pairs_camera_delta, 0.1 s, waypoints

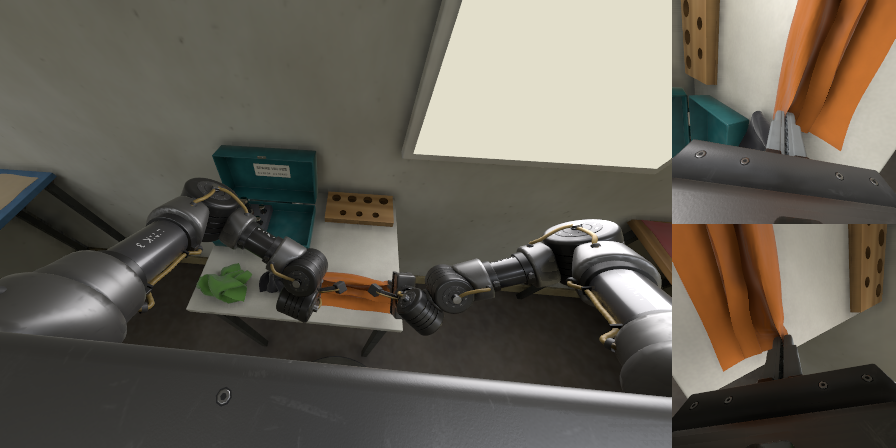R 166 181 728, -6 -2 100, 7 -100 -2, 2. L -50 166 739, 16 -1 99, -7 100 2, 2. Base. Head 5 55. Camera 741, 0 -57 -82

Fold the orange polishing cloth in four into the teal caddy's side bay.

R: position x=+2 y=+1 z=+0 rotation rx=-0.2 ry=+0.2 rz=+0.2 grip=-2 | L: position x=+1 y=+0 z=-1 rotation rx=-0.2 ry=-0.1 rz=+0.0 grip=-2 | base forward=+0 left=+0 turn_left=-0.1 | head pan=+0.9 tilt=+0.0
